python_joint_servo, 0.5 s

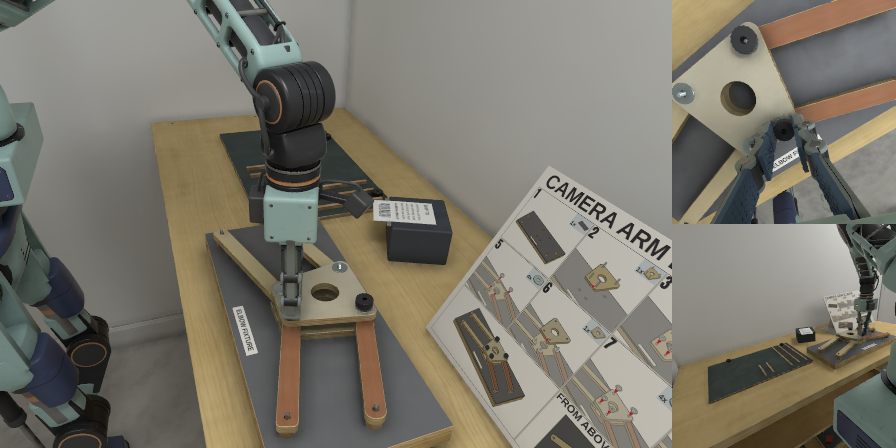R joints 21 55 -39 81 37 58 132, 448 -406 97, 0 1 -100, -34 -94 -1, 22. Torso joints 441. Base. Camera 302 -897 541, 33 78 -53, 93 -36 5
arm.servo_j([0.364, 0.954, -0.673, 1.407, 0.648, 1.016, 2.312])
arm.gripper.move(0.022)
torso.move(0.441)
base.move(0.000, 0.000, 0.000)

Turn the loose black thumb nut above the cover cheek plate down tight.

arm.servo_j([0.469, 0.895, -0.484, 1.413, 0.464, 0.953, 1.515])
arm.gripper.move(0.037)
